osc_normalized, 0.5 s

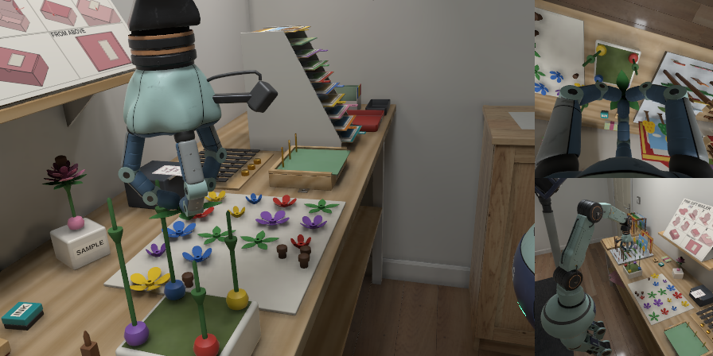R 439 276 1033, 2 -2 -100, 28 96 -2, 9, tips 0 -13 132, 10 6 131, -11 6 132. Base. Camera 191 677 1236, 34 -87 -36, -94 -33 -7

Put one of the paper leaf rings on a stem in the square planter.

[-0.053, 0.076, -0.143, -0.021, -0.060, 0.025, 1.00, 0.000, 0.000, 0.000, 0.000, 0.000, 0.000, 0.000, 0.000, 0.000, 0.000, 0.000, 0.000]
